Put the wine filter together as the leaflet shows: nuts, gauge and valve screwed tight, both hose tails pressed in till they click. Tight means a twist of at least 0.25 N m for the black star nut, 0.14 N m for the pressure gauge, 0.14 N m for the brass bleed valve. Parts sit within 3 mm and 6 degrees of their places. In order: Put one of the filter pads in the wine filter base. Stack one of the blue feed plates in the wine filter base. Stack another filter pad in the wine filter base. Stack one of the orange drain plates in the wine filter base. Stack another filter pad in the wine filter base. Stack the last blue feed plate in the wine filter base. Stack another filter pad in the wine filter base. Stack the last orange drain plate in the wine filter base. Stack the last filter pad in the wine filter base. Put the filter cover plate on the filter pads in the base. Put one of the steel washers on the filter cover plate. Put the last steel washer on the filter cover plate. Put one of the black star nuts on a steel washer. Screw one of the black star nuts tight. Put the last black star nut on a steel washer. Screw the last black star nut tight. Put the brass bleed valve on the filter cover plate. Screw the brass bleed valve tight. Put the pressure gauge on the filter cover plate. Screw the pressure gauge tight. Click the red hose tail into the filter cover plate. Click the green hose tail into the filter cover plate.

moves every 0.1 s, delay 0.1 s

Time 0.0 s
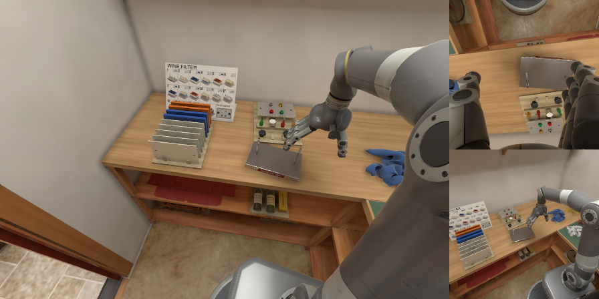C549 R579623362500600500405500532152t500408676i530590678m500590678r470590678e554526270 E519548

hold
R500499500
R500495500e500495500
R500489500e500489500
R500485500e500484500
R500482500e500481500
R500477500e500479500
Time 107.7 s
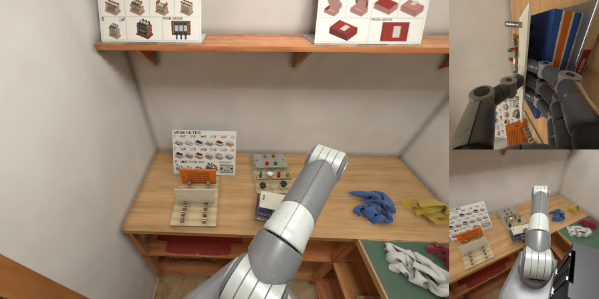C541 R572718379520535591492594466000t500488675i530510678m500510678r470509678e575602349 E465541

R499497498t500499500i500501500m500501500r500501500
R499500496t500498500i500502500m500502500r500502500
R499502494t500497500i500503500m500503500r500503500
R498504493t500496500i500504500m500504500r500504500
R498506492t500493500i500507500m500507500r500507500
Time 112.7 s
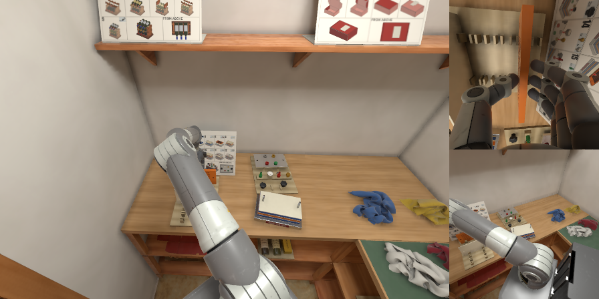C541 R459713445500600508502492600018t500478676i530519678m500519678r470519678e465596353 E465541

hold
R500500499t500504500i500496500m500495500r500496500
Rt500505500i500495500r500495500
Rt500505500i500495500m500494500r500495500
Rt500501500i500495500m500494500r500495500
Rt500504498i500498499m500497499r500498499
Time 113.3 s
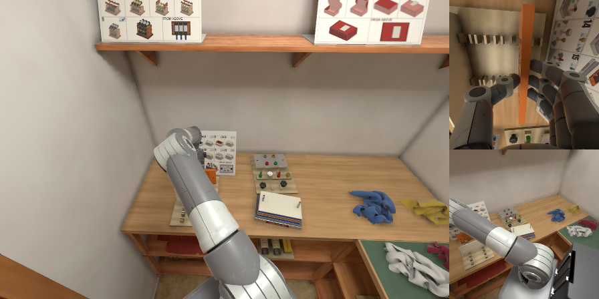C541 R459713445500600509502491600011t500481676i530516678m500515679r470516679e465596353 E465541

R500500500t500512495i500495497m500494497r500495497
Rt500520491i500492496m500492495r500492496
Rt500521490i500491496m500490495r500491496
Rt500519492m500490496
Rt500519492
Rr500490497
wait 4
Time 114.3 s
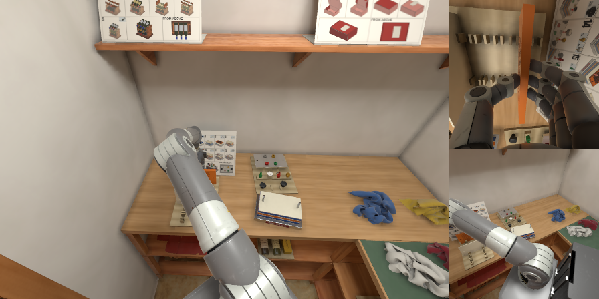C541 R459713445500600509502491600008t500483675i530515677m500514678r470514678e465596353 E465541

R500498499
hold
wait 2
R500497500
R500493500
R501485500
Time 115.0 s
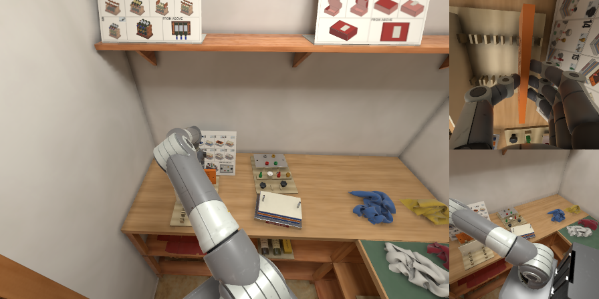C541 R459713444500600509502491600008t500483675i530514677m500514678r470514678e464595352 E465541

R500477500
R500463500
R500452499
R501447499
R502448499500501500500
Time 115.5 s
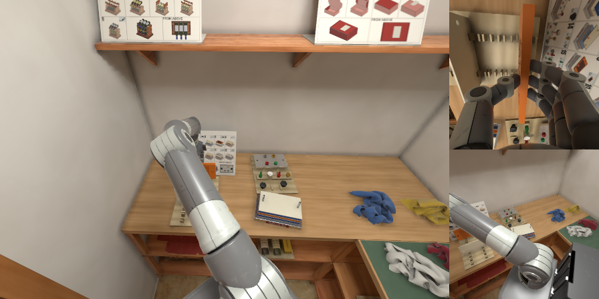C541 R459697444500600509502491600008t500483675i530515677m500515678r470514678e465586349 E465541

R506450497500505504500
R513455493500510509500
R528466487501516516500e524460485
R539478481502521522500
R545487476503524524500
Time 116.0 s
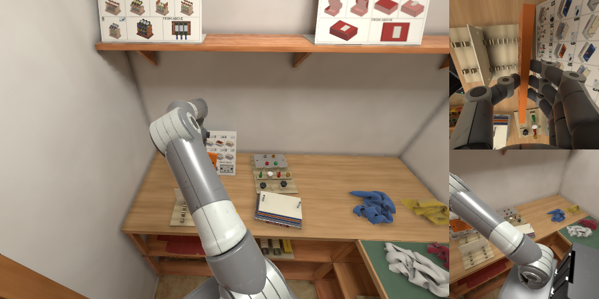C541 R463673442491599511514490599008t500483675i530515677m500515678r470515678e473567341 E465541

R546492474503524524500
R547496473503524524500
R547500473503523524500
R547503473502523524500
R546504473502523524500e538493499
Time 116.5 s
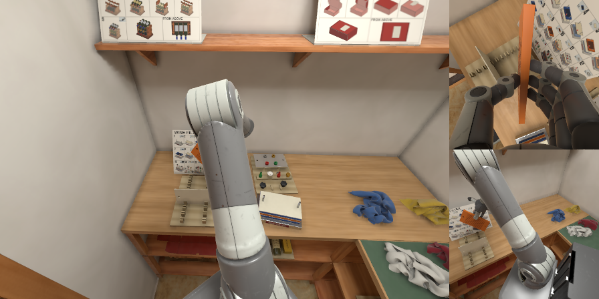C541 R490668428454583532562504579008t500483675i530515677m500515678r470514678e498547333 E465541

R545506472503523525500e535499504
R545507472503523524500
R545509473503523524500
R544510474504523524500
R544512473504524524500
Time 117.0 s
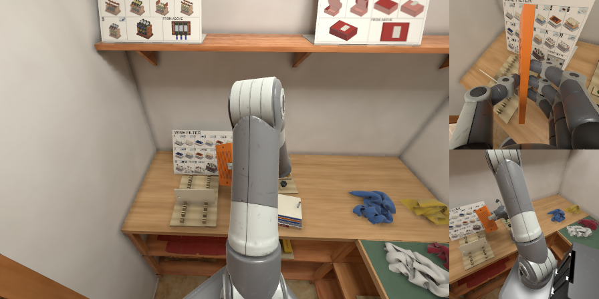C541 R514671413443556560582535546008t500483675i530515677m500515678r470514678e519547336 E465541

R542513473504523525500
R542514473504523525500
R541516474503523524500
R540517474504523524500
R539519474504523525500
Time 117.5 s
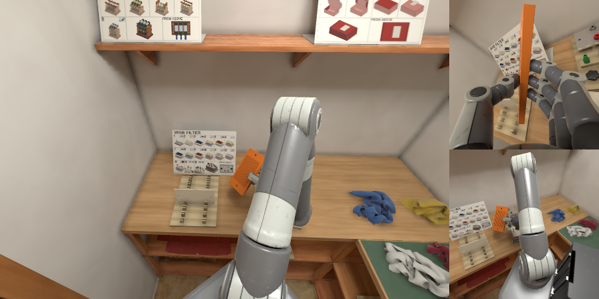C541 R539678399458528587571569513008t500483675i530515677m500515678r470514678e545563345 E465541

R538521475504523525500
R537522476505523524500
R534525477505523524500
R532529478504523525500
R528533480504523524500
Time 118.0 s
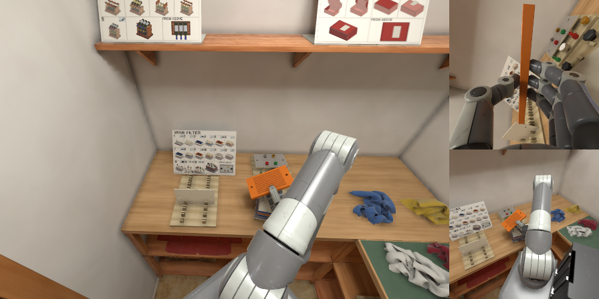C541 R561690386493509599533594494008t500483676i530515677m500514678r470514678e576589343 E465541

R523535483503521521500
R514532489502514514500e525542482
R505526495501506507500i500491497r500490495e522532479
R502515498501502503500
hold
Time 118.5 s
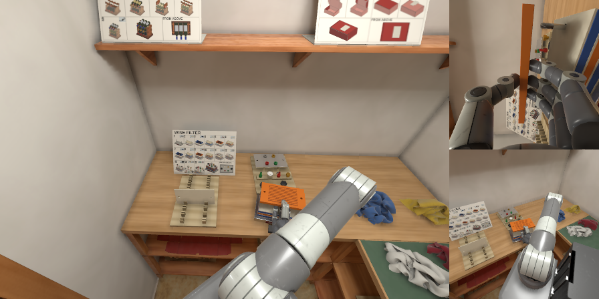C541 R572707378522506597499600494008t500483676i530514677m500514678r470514678e593614333 E465541

hold
hold
R500503501500500499500
R500506502501501498500
R499506502
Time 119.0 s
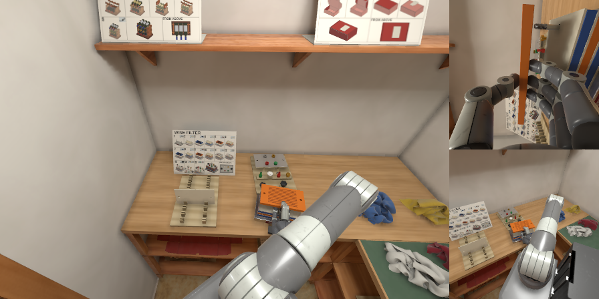C541 R572709379522506597498600494008t500482676i530514677m500514678r470514677e593616333 E465541

R500504501501500500500
R500503501501499500500
R500503501
R500502500
R499501499
